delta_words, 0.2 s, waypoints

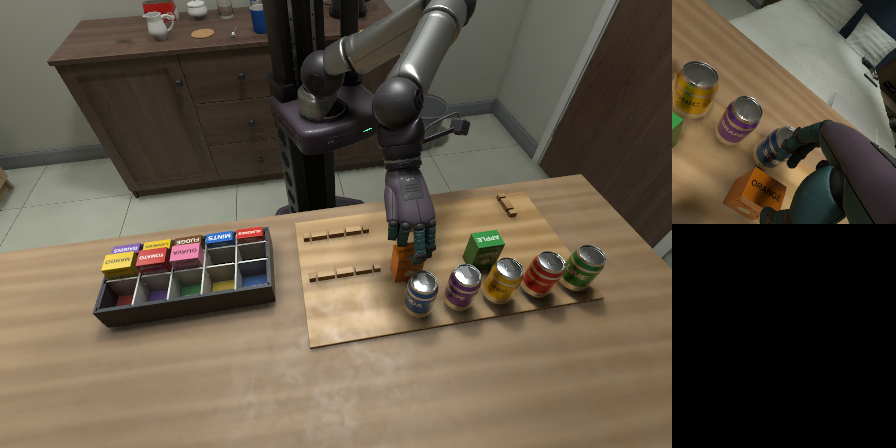R 124 507 415, 1 100 0, 17 0 -99, 51, tips 15 14 124, 24 80 126, 6 80 125, -10 40 66, -22 39 60. Base. Camera 623, -2 74 67, 100 3 0

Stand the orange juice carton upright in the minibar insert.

R right 1 down 4 tipaway 0t500499500i500501500m500500500l500500500 B500500500
